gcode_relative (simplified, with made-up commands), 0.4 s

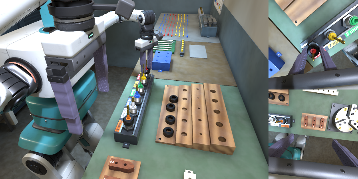R 306 -256 328, 0 0 -100, 0 -100 0, 128. L 311 333 105, 1 0 -100, -47 -88 0, 41. Base. Camera 479 -535 581, -22 79 -57, 97 25 -2

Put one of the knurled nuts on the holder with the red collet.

T2 G91 G1 X0.0 Y0.0 Z0.0 A0.0 B0.0 C0.0 S56.4
